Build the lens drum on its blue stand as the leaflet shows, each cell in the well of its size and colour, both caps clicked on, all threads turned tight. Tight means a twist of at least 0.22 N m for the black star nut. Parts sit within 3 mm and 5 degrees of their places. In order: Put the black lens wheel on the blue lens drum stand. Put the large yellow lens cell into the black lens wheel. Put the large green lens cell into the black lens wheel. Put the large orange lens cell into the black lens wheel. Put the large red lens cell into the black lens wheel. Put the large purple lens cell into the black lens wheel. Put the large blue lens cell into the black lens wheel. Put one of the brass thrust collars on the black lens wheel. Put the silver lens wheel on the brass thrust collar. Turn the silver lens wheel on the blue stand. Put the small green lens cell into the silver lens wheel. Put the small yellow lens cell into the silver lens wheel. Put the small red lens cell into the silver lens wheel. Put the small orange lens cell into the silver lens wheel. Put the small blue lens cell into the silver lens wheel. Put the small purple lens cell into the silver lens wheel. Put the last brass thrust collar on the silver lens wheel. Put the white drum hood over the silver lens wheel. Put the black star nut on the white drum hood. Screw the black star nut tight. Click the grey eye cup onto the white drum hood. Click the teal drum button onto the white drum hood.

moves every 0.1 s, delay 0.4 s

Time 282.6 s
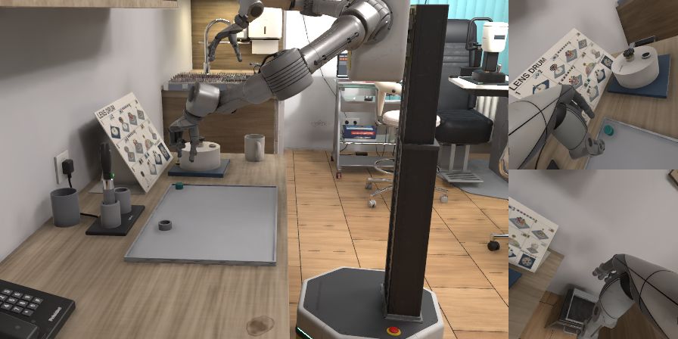C517 R470552791500600500404500526104t509490633i525612635m507613635r489613631e563497839 L445616645499600501575502434028t514480634i516419635m507453580r489456571e521540566

L495509443499477500500
L495509443499478500500
L494510443499479500500
L494510443499481500500
L494510444499484500500e507500496
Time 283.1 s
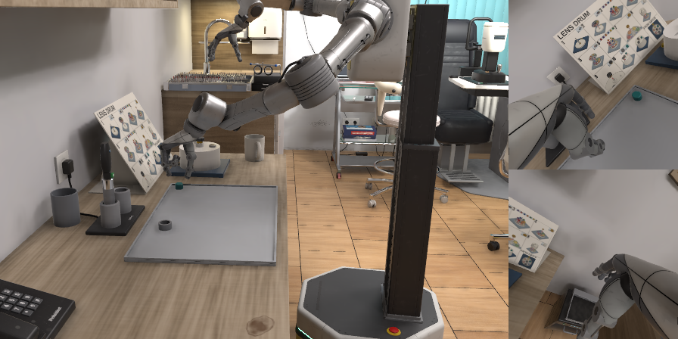C517 R470552790500600500404500526104t509490633i525612635m507613635r489613631e563497839 L443621615499600501596501473028t514480634i516419635m507453580r489456571e535543557

L495511446499487500500e505499497
L496513451499491500500e502501499
L497514463
L498515475
L500510487
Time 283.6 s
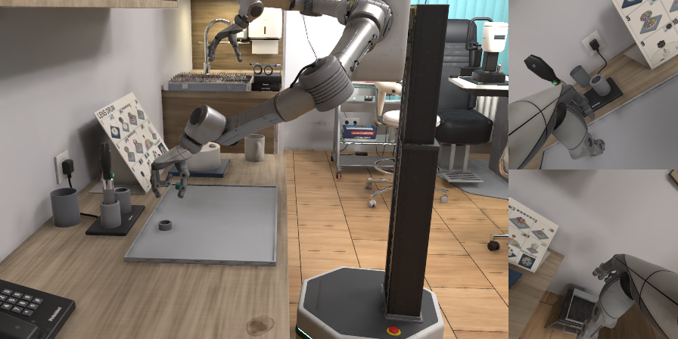C517 R470552790500600500404500526104t509490633i525612635m507613635r489613631e563497839 L441626586500600500600500506028t514480634i516419635m507453580r489456571e543544553

L501504495
hold
hold
hold
hold
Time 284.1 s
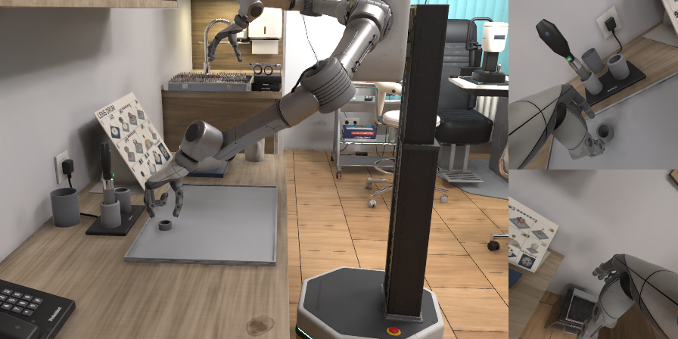C517 R469552790500600500404500526104t509490633i525612635m507613635r489613631e563497839 L440633571501600500599499511028t514480634i516419635m507453580r489456571e544545553

L501498502
hold
hold
L501499501
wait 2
L501503501
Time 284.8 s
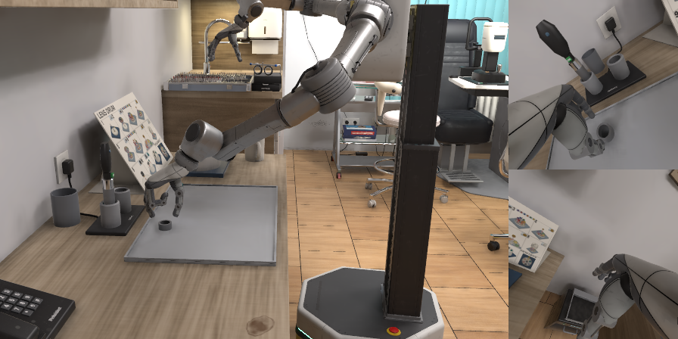C517 R469552790500600500404500526104t509490633i525612635m507613635r489613631e563497839 L440633571500600500599500511028t514480634i516419635m507453580r489456571e544545553

L502509502
L502513503
L502512502
L501509501t500496500i500504500
L501506500
L501503501t500496500i500505500
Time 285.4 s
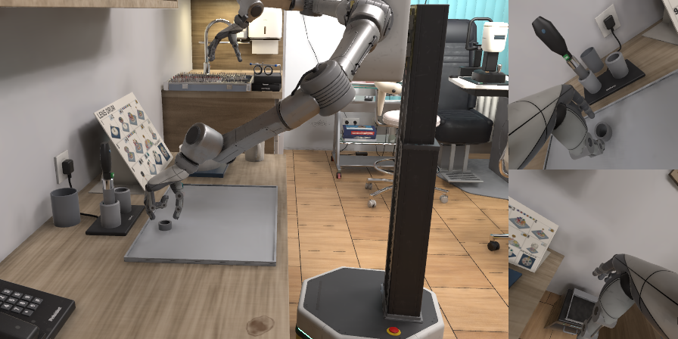C517 R469552790500600500404500526104t509490633i525612635m507613635r489613631e563497839 L441636572500600500599500511028t514480634i516419635m507453580r489456571e544547554

Lt500497500i500504500
Lt500497500i500504500
Lt500497500i500505500
Lt501496500
Lt500495499i501505499
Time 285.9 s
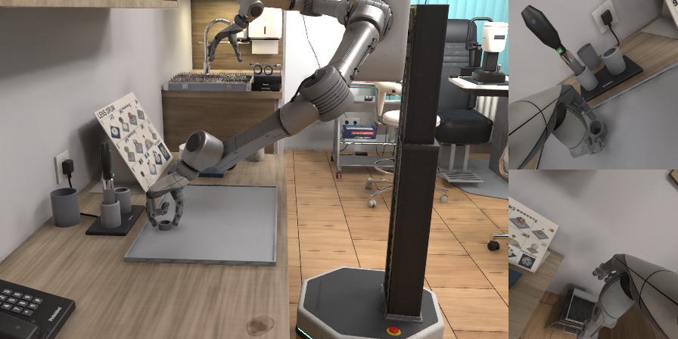C517 R469552790500600500404500526104t509490633i525612635m507613635r489613631e563497839 L441640572500600500599500511022t514477634i516423635m507453580r489456571e544551556

Lt501487497i502513496m500500497r500500497
L502493501t502479494i503521493
L503484503t502478494m500500496r500500497
L509478511t502478494i503521494m500500497r500500497
L516478521501501500500t502478494m500500497r500500497
L522480532500504500500t502478494m500500497r500500497
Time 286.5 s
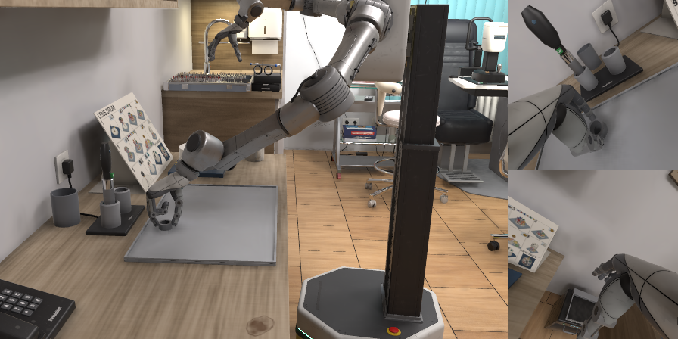C517 R469552790500600500404500526104t509490633i525612635m507613635r489613631e563497839 L441640572500600500599500511017t515474634i517427635m507453578r489456569e544551556

L525483541500507500500t502478494m500500497r500499497e505492494
L526487546500509500500t502478494m500500497r500499497
L525489549501510499500t502478494m500500497r500499497
L525491550501511499500t502478494m500500497r500499498
L523492551500512499500t502478494m500499497
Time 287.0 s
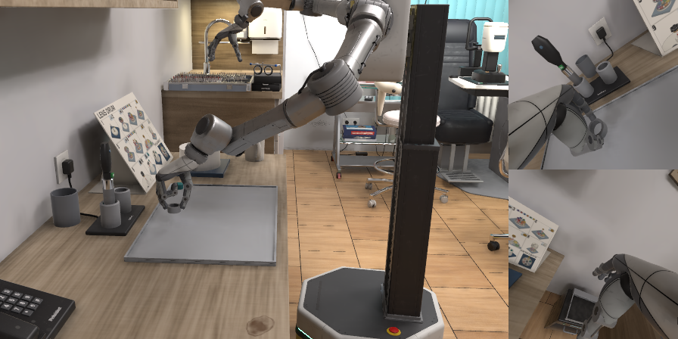C517 R470552790500600500404500526104t509490633i525612635m507613635r489613631e563497839 L446631580500600500600500509017t515473634i517427635m507453574r489456565e548546552

L521492551500513500500t502478494r500498499
L519492552501514500500t502478494
L518492552501514499500t502478494e485505510
L516491552500514499500t502478494e481505512
L514491552500514500500t502478494e480508515
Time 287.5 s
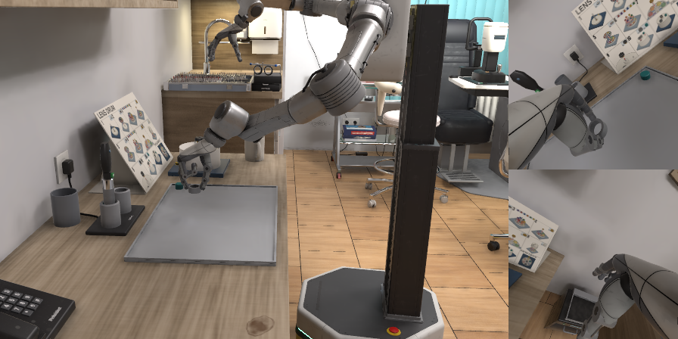C517 R470552790500600500404500526104t509490633i525612635m507613635r489613631e563497839 L458625608500600499599500489017t515473634i517427635m507452568r489455561e549546551

L513492553500515500500t502478494
L512492553501515499500t502478494
L510491553501515499500t502478494
L508491553501514500500t502478494
L506491554500514500500t502478494
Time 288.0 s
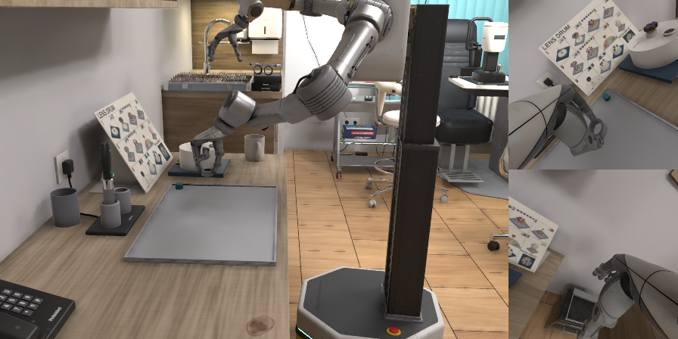C517 R469552791500600500404500526104t509490633i525612635m507613635r489613631e563497839 L464621635499600499594500465017t515473634i517427635m507452568r489453560e542550556

L505491554500514500500t502478494e469507532
L503491553500513500500t502478494e468504534
L501491553501512500500t502478494
L500491554501511500500t502478494
L498491554501510500500t502478494i503522493
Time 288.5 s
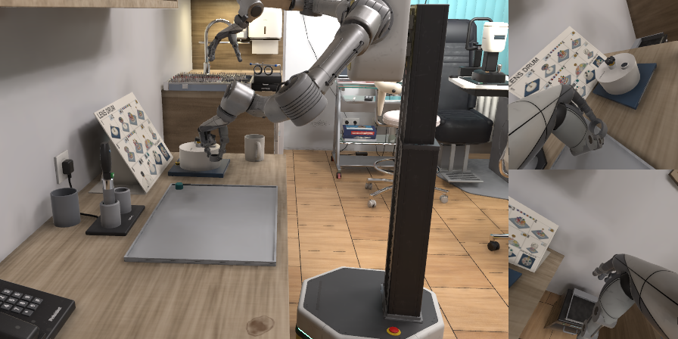C517 R470552791500600500404500526104t509490633i525612635m507613635r489613631e563497839 L467617663500600499582500442017t515473634i517427635m507452568r489453560e530556568

L496491553500509500500t502478494
L494494550500507500500t502478494
L494497545501505500500t502478494
L495502535t502478494
L496506523t502478494e493504524
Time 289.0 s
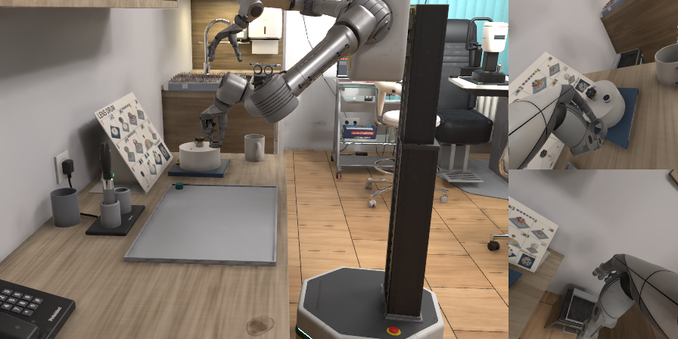C517 R470552791500600500404500526104t509490633i525612635m507613635r489613631e563497839 L466613688500600500569500428017t515473634i517427635m507452568r489453560e514559586

L498506511t502478494
L499502503t502478494
Lt502478494
L501499499t502478494
Lt502478494
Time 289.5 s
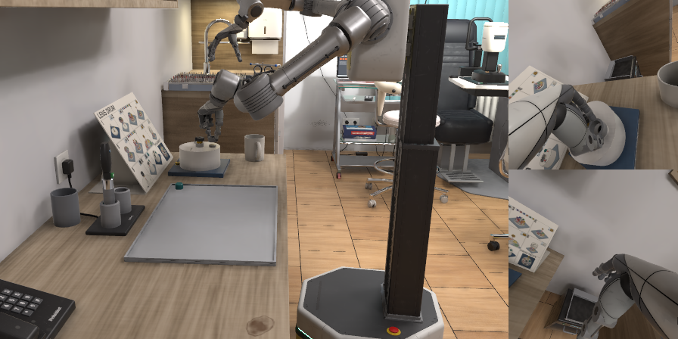C517 R470552791500600500404500526104t509490633i525612635m507613635r489613631e563497839 L462614710500600500564500423017t515473634i517427635m507452568r489453560e505561604

Lt502478494
Lt502478494
L501500497t502478494
Lt502478494
Lt502478494
Lt502478494
Lt502478494
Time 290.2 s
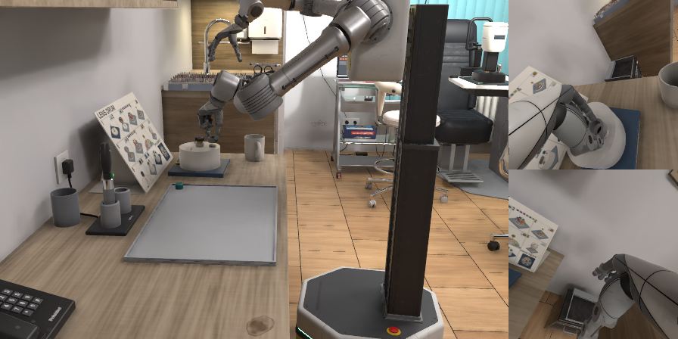C517 R470552791500600500404500526104t509490633i525612635m507613635r489613631e563497839 L462614710500600500564500423017t515473634i517427635m507452568r489453560e505561606

L501500499t502476493i503524492
L500503499t502476493
L500506500t502476493i504524492
L501507500t502476493
L501506499t502476493
L501504499t502476493
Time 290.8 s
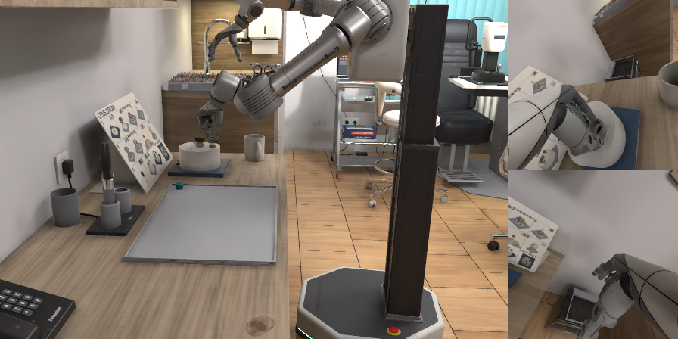C517 R470552791500600500404500526104t509490633i525612635m507613635r489613631e563497839 L462614710500600500564500423017t515473634i516427635m507452568r489453560e505561605

L501504499t502476493
L501504499t502476493
L501505499t502476493
L501507499t502475493
L501510499t502475492
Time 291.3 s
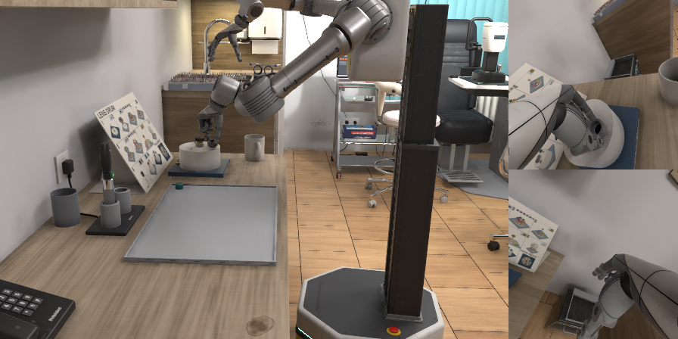C517 R470552791500600500404500526104t509490633i525612635m507613635r489613631e563497839 L462618710500600500564500423017t515473634i516427635m507452568r489453560e506563606

L501512499500500500500t502475492
L500513498t502475492
L501512498t502475493
L501509498t502475493
L501504498t502475493
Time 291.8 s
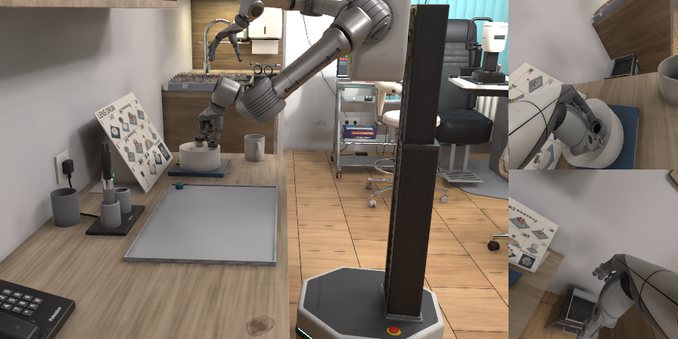C517 R470552791500600500404500526104t509490633i525612635m507613635r489613631e563497839 L462619710499600501564501423017t515473634i516428635m507452568r489453560e506564606

L501500498t502475493
L501497498t502475493
L501494498t502475493
L502493498t502475493
Lt502475493
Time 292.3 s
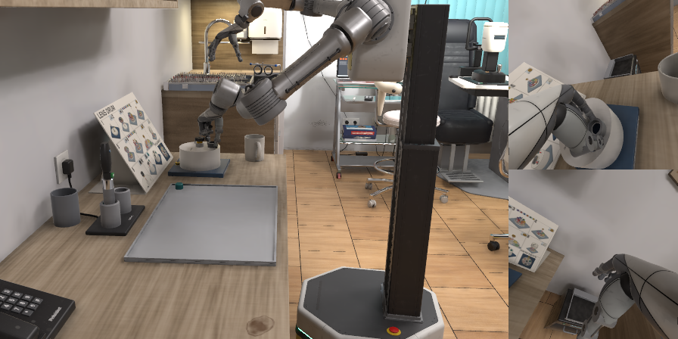C517 R470552791500600500404500526104t509490633i525612635m507613635r489613631e563497839 L461620710499600501564501423017t515474634i516429635m507452568r489453560e507564606

L501494499t502476493i504524492
L501494499t502476493
Lt502476493
Lt502476493
Lt501484496i501517495
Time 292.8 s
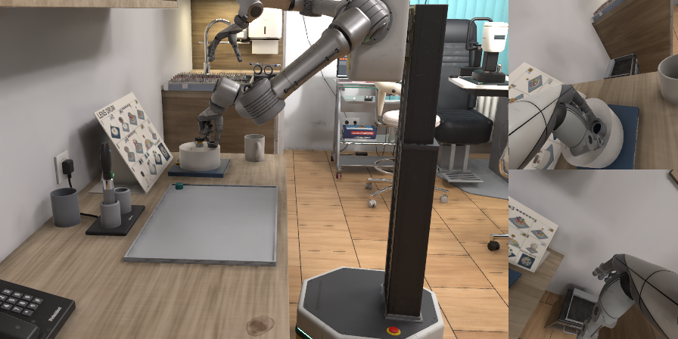C517 R469552791500600500404500526104t509490633i525612635m507613635r489613631e563497839 L462619710500600500564500423017t515473634i516428635m507452568r489453560e507564606

L501496499t500496499i500504499
L501498499t500501500i500499500
hold
L501496498i501499500
L502487498t500500499
L502479495t500501500i500499500
L504478487m500501502r500501502
L506484478i499499500m500501506r500502505
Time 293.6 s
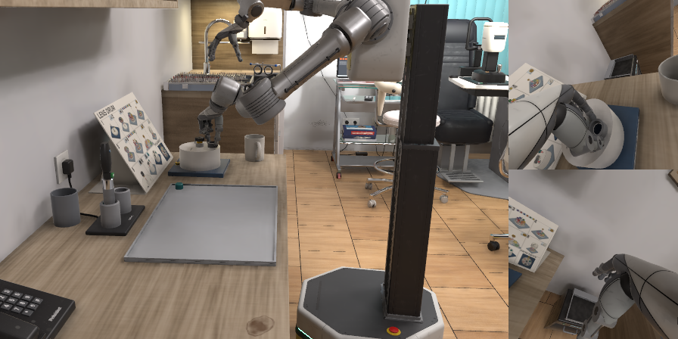C517 R470552791500600500404500526104t509490633i525612635m507613635r489613631e563497839 L462619710499600501564501423020t514475634i517425635m507452568r489453560e507564606

L504493466i499499500m500502508r500501506e505488471
L498502458m500501508r500501506e508488466
L489509454m499500506r500501505e510488466
L483514453500499499500t500499500r500502504e510489470
L477516455m500499502e509489475
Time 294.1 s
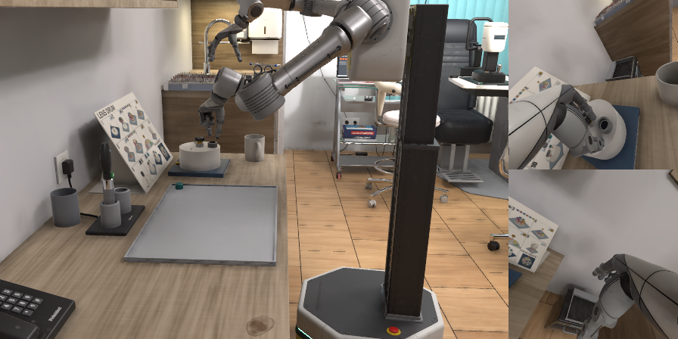C517 R470552791500600500404500526104t509490633i525612635m507613635r489613631e563497839 L463610704499600501564501423021t514476634i517424635m507453572r489455564e506560600

L474519457500499500500e507490481
L472518459500499500500r500500501e504490485
L472518459e502490489
L472517459500499500500e500489491
L473516460e499489493
